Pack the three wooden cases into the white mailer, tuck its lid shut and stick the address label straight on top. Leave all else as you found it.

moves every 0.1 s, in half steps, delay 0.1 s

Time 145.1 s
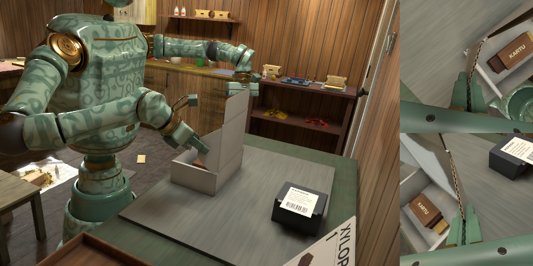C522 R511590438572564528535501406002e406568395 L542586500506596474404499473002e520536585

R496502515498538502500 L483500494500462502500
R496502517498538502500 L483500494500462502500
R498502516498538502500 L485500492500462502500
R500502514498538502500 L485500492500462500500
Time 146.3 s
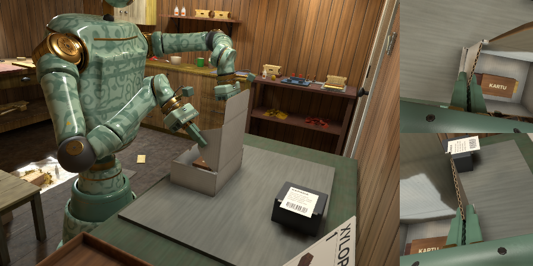C522 R511590447568564464453502412002e432590419 L534586494523596487455499411002e519525573

R492512513490514481500 L482510502490484483500
R481516512484502472500 L475518511487496473500e500494520
R477520511480498468500 L472522516484502468500
R477522509480498468500 L471524514484502468500
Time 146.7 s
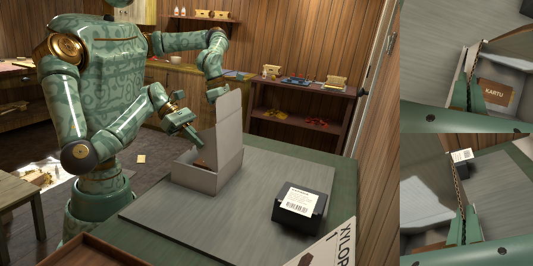C522 R508592450577546455448503415002e427592418 L530589496542589480461498408002e519523576

R481524506480500468500e471492479 L475526513484502468500
R483526506480500468500e478494485 L477528513484502468500
R482526504480500468500e483500492 L479530513484502468500
R484526504480500470500 L481528510484502470500
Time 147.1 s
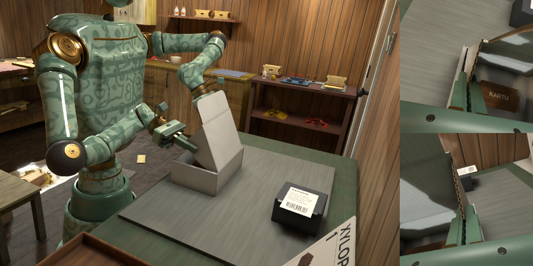C522 R504597452585519452450505413002e422591415 L526595498562572469459497409002e520529577

R490516501488500481500 L487518506490502481500
R496506500
hold
hold
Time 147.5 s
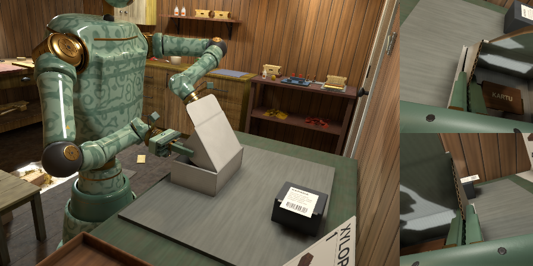C522 R503600452587509452451505413002e421591415 L524598499568565466458496409002e520533576

L498500500500500502514
hold
hold
L500498500
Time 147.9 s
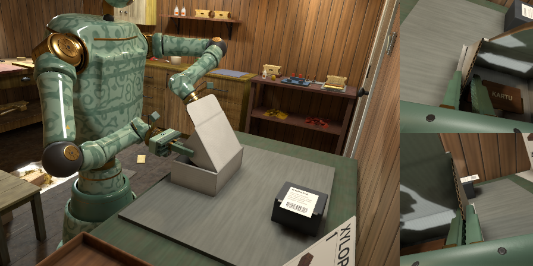C522 R503600452587510452451504413002e421591415 L524598499568565466458496409016e520533576

L487484508
L462462519500502500500
R500500498498502500500 L446448521506508501504
L445448513514516502500
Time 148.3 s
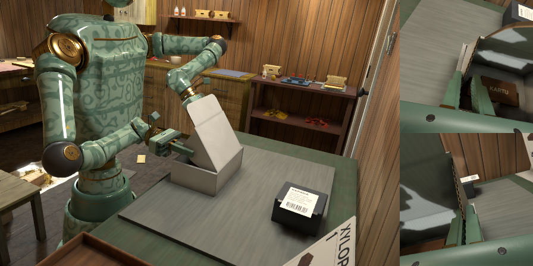C522 R503600452587510452451504413002e421591415 L518591502567566465456497410020e520529577

L449450498521524504500
L454452487523530505500
L457450481521532506500
L461450475521534506500
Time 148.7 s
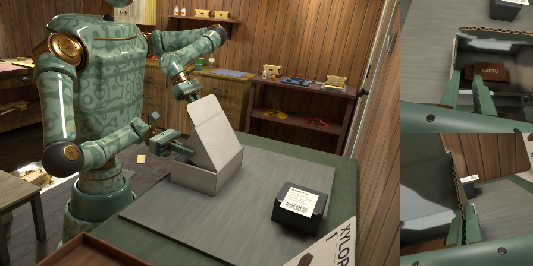C522 R503600452587510451451504413002e421591415 L508581500557573463439508421020e518518576

L462450470521534506500
L466452468519534506500
L470450465517536506500
R500500500 L473450463515536508500
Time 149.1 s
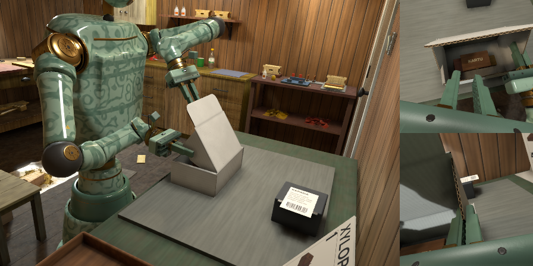C522 R503600452587510451451504413002e421591415 L500571494545580461421515441020e515511574

L479450460515536508500
L487450457513536506500
L494452454511538507500
L502456453511538507500
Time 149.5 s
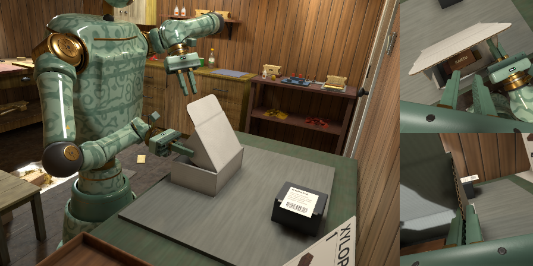C522 R503600452587510451451504413002e421591415 L497560485529586459407515465020e514508572

L515460454511538507500
L524466453509538507500
L535478455507538507500
L544490460507536507500
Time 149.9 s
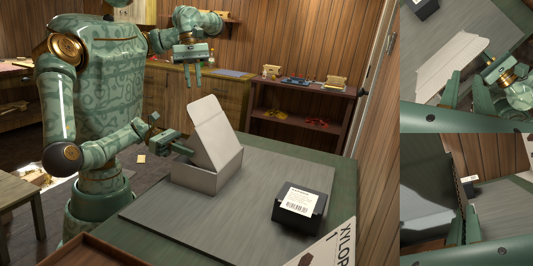C522 R503600452587510451451504413002e421592415 L501553475513590459401511493020e515513567

L550504466507538507540
L553514471505538507540
L554526479505538507540
L551536488503538506520
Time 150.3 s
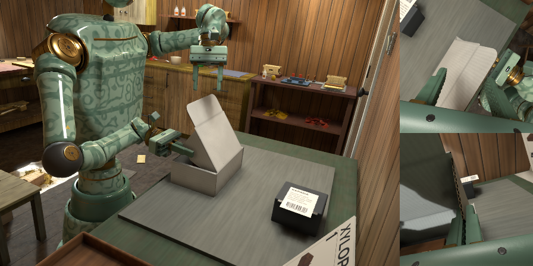C522 R503600452587510451451504413002e421592415 L512556469496593462402504520066e516522561

L543544491501538506500
L536550496501536508500
L522540497501526506500
L510522499500514502500
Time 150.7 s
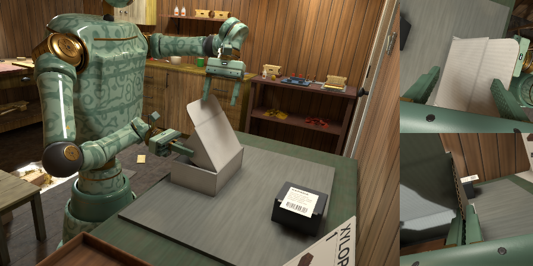C522 R503600452587510451451504413002e421592415 L520565468482592466410498544080e516531556

hold
hold
hold
hold
L487510508
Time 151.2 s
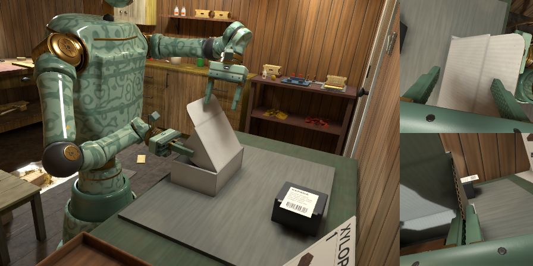C522 R503600452587510451451504413002e421592415 L520566468481592466411499546080e516532556

L474522515
L468530518500502498500
L472534516
L475540513
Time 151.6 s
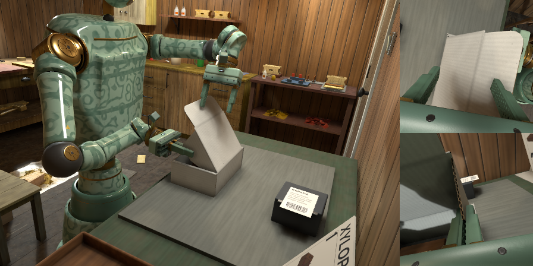C522 R503600452587508451451504413002e421592415 L515570470482592466411500546080e517535560

L481546510
L489548507
L495548505502500500497
L498544502
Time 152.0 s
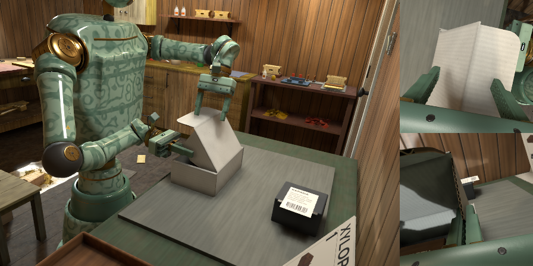C522 R503600452587508451451504413002e421592415 L512579472482592466411499546080e518541562

L500538500500502500497
L498532500
R500498500500502502514 L496524502500500500497
L496514502
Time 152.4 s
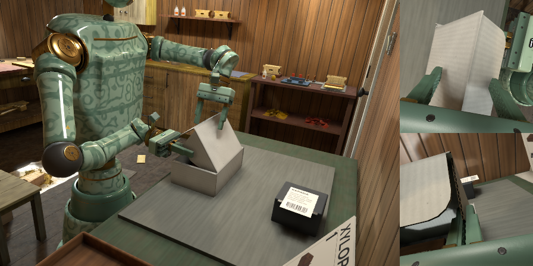C522 R503600452587509451451504413002e421592415 L512585472481592466411499546071e518545562

L498506502500500498497
R500500500
R496500502 L502504500500500498497
R475498513 L504506498
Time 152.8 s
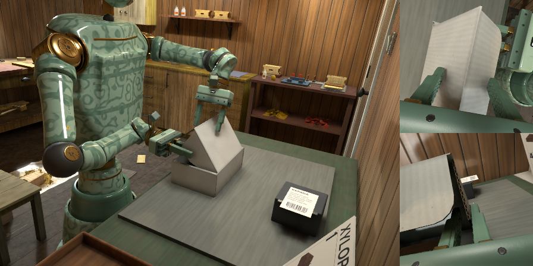C522 R503600452586509451450504413016e421592415 L511586472481592466411499546065e518545563

R453494524 L506510497500500496497
R446492519 L504516500497500492500
R452490504e473502493 L500524502494500487497
R463488474500500500500e472480469 L495528505489500479500
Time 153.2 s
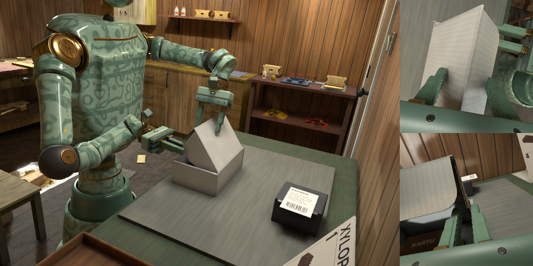C522 R494598455586510451450504413016e415594416 L512588472484592465411503546060e518547564

R472486451e466464454 L487532508487500473497
R485490456 L485532508486500469500
R493494475 L483532508486500471497
R499498490 L489520505490500481500
